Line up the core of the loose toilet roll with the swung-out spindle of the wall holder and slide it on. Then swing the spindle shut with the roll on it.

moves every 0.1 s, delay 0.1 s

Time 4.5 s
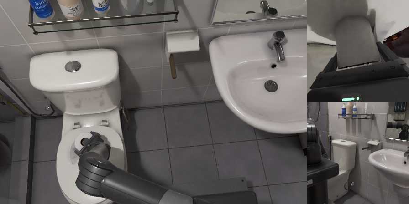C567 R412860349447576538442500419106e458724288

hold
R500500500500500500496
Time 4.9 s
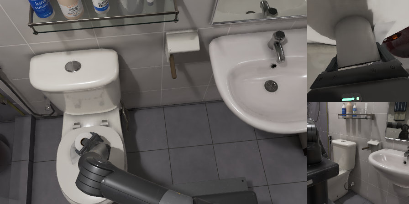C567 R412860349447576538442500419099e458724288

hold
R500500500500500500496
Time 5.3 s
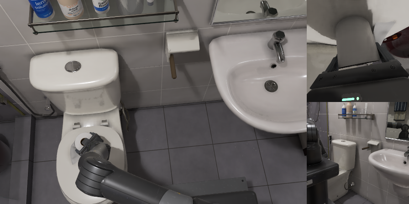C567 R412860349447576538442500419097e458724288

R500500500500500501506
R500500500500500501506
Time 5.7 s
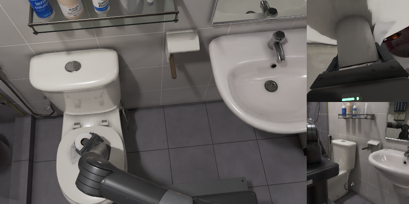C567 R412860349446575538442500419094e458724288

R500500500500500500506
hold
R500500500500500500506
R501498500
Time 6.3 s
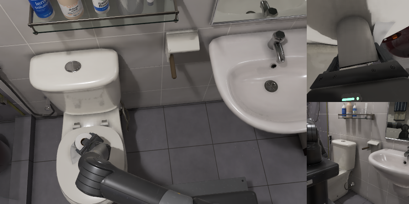C567 R412859349446575538442500419092e458724288

R509472502495509504506
R513470503492517507500e511467510
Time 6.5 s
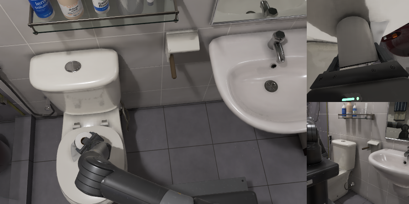C567 R413855349446575538441499419091e458719288

R514471504490521509500
R516472504490522510500
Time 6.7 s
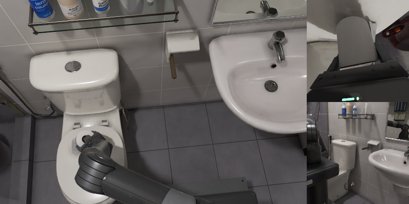C567 R416849350447575540432491427091e461712290

R518473504490522511506
R520474504490522511500
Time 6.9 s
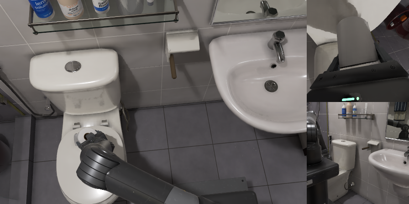C567 R420843351449574543422481441090e463705292

R521475505490522511500
R522475505490522512500e520473514
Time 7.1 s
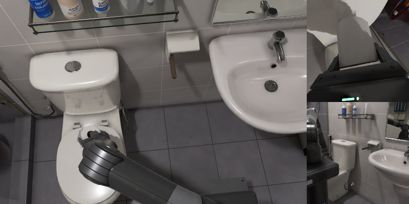C567 R424837352450573546415470456090e466699294

R524476505490522512500e521473515
R526477505490522512500e522475514
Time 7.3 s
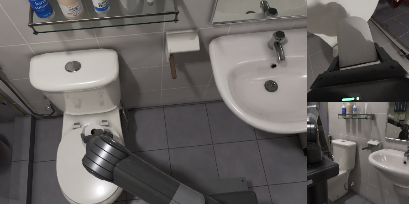C567 R429832353452573549412459474090e470693297

R527478506491522512500e522476514
R528478507492522512506e523477514
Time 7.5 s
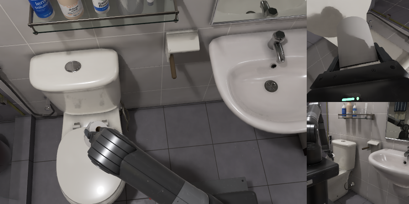C567 R434827354454572551414450492090e475687300

R529479506491522512500
R530480506491522513500
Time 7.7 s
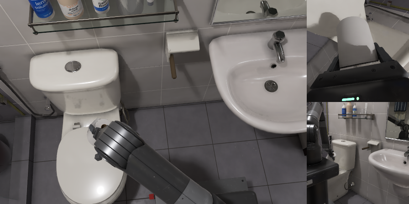C567 R440822356456572554419442510090e480682303

R531481507492522513500
R532482507492522513500
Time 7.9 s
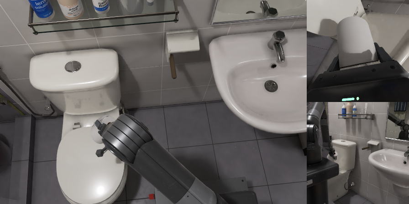C567 R447817357458571556428436527090e486678306

R532482507493522514500e529483514
R532483507493522514500e531484514
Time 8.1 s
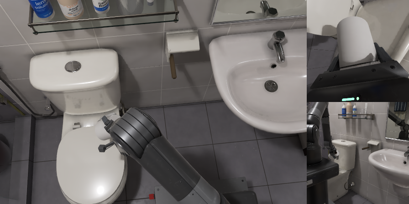C567 R454813359461571559440432543090e491674308

R533484507493521514500
R534485508493521514500
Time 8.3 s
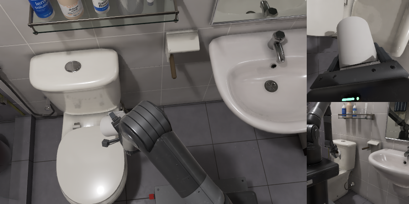C567 R461810360463570561456429555089e498670311

R533485508494522515500
R533486508494522515500
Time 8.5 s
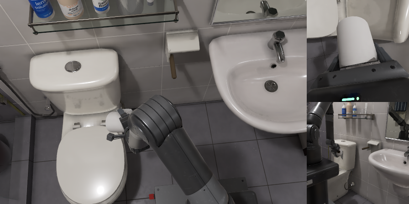C567 R468806362466570563473429565089e505667314

R533487508494521515500e533489510
R534488509494521515500e534490510
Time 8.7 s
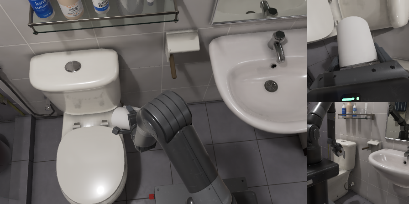C567 R475803364469569565493430571089e511664315

R533489509495521515500e532491508
R532489509495521516500
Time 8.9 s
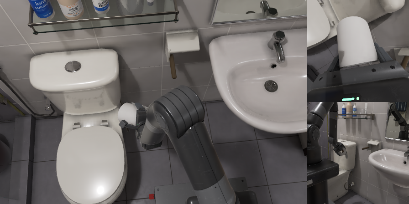C567 R483801366472569567513434574089e518662318

R532490510495521516500
R532491509496521516500
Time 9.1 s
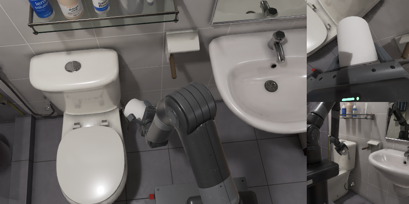C567 R490798368474568568532440573089e525660319

R531491509497521516500
R531492510497521516500
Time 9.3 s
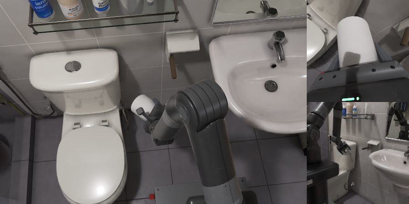C567 R496797370477568570551447568089e531658320

R529494510496521516500e530497504
R528494511497521516500
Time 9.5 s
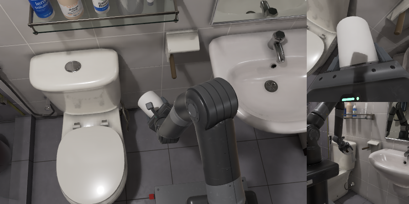C567 R503795373480567571567456560089e537657321

R527495511498520517500
R526496511498520517500
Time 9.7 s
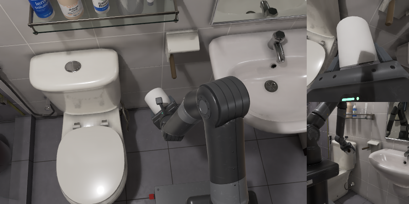C567 R509794375484567572581467549089e543657322

R525497511498521517500
R522497511499520516500
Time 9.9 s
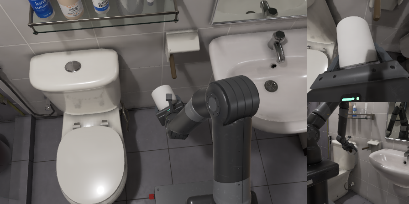C567 R515793378486567573591479536089e549657322

R517498509499516513500e520503504
R511499506500511509500
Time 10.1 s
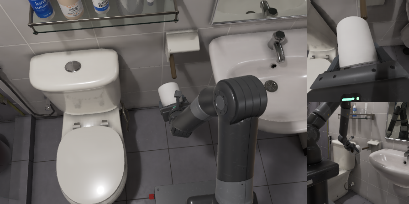C567 R520792380490566574597491522089e553657323

R506500503500505505500
hold
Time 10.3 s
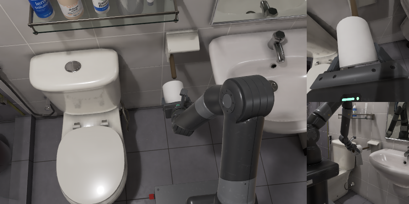C567 R523792382491566575599498513089e557658324

R500499500500500500500
hold
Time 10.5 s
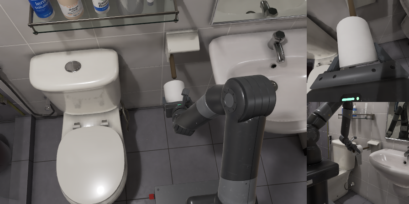C567 R523792382491566575599500512089e558658324

hold
hold
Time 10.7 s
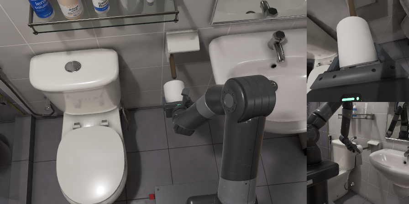C567 R523792382491566575599500512089e557658324

hold
hold
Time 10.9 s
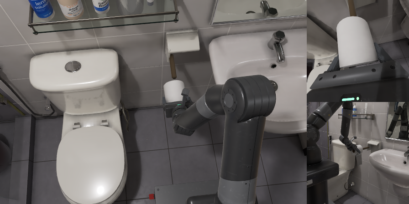C567 R523792382491566575599500512089e557658324

hold
hold
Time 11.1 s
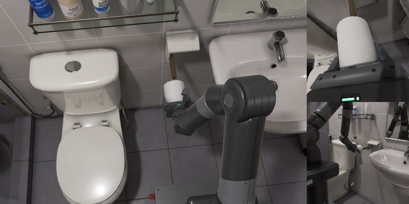C567 R523792382491566575599500512089e557658324

hold
hold
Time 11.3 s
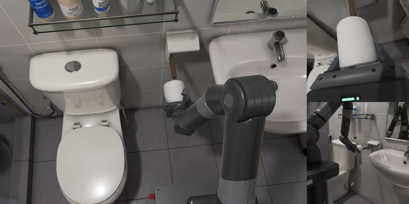C567 R523792382491566575599500512089e557658324

hold
R501500502
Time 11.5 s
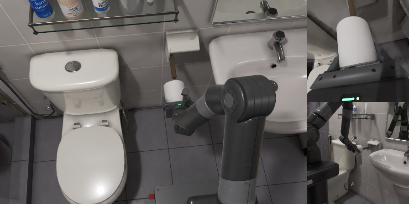C567 R523792382491566575599500512089e557658324

R503501510499501500500
R504502520498502500500
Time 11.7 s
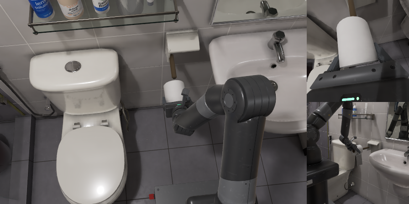C567 R523792382491566575599500512089e557658324

R502502524
R499501526
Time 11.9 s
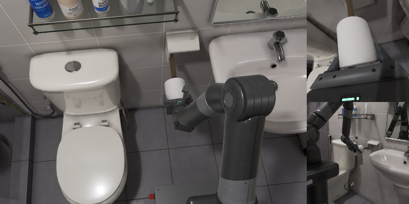C567 R524793386492567574599500511089e557659324

R497500529
R496500533e500509508
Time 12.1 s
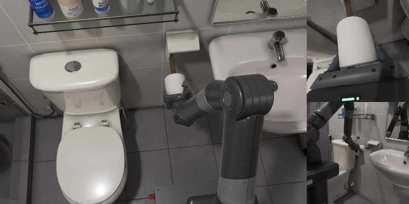C567 R524793392493567574599500510089e557660326

R496501535
R497501534
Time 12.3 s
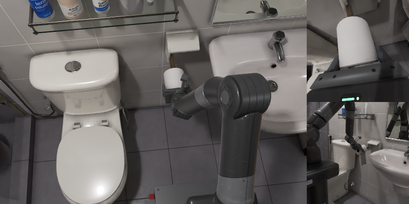C567 R523793399493567574599500510089e556662328

R497500530
R498499525
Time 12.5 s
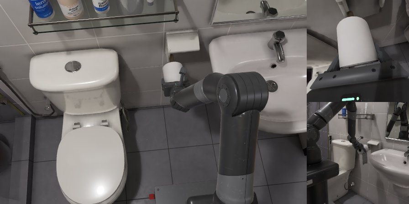C567 R522794407493567574599500510089e556664330

R498500518
R499500513500500500521
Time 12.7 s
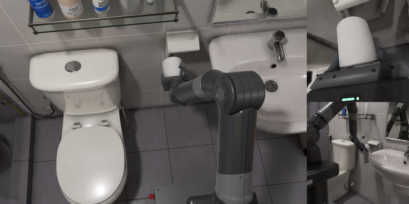C567 R521794412493567574599500510089e554666331

R500499507
hold
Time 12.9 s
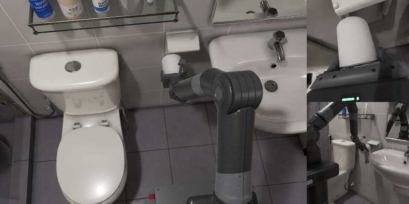C567 R521794415493567573599500510089e554667332

hold
hold
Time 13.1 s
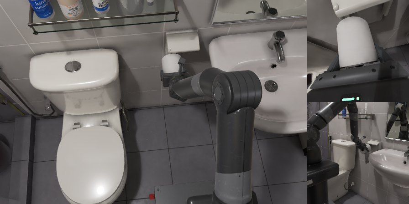C567 R521794416493567573599500510094e554667332

hold
hold
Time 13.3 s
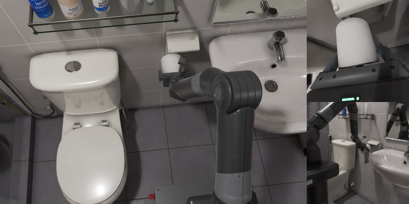C567 R521794416493567574599500510110e554667332

hold
hold
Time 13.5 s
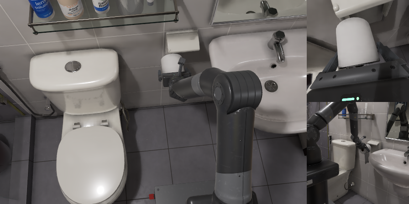C567 R521794416493567574599500510110e554667332

hold
hold
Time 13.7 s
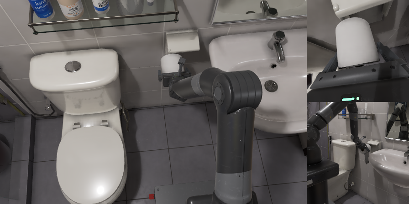C567 R521794416493567574599500510110e554667332

hold
hold
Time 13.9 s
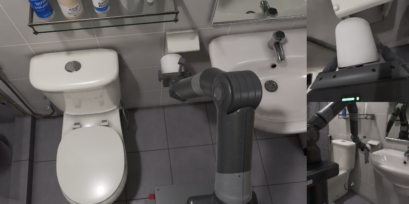C567 R521794416493567574599500510110e554667332

hold
R501497487501500500500e507495496
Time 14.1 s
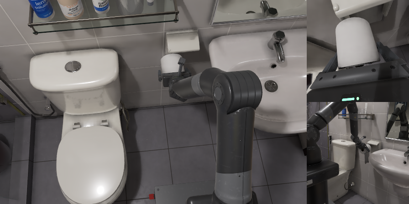C567 R521794416493567574599500510110e554667332

R503493474
R503491466502499500500
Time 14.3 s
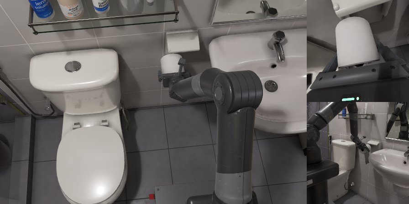C567 R521793414492567574599500510110e555666331

R498492465
R486494472502500500500
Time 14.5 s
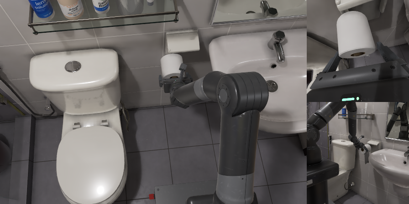C567 R522791407492566575599500511110e556663328

R471496482e483497497
R461498492
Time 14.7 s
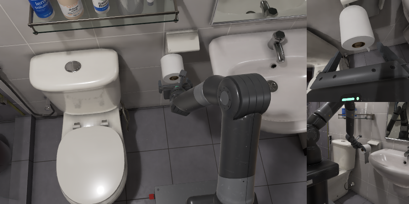C567 R520790400492565576599500511110e555660326

R460499499500500500500
R469500506
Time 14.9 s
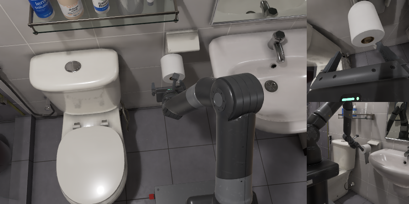C567 R511789398492564576599500511110e550660326

R483500510
R493499511
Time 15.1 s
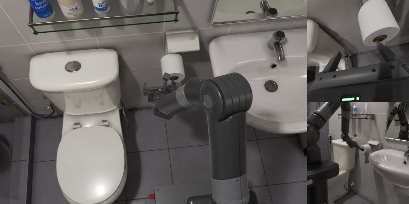C567 R504790399492564576599500511110e544661326

R499499508500499500500
R508500505500497501500
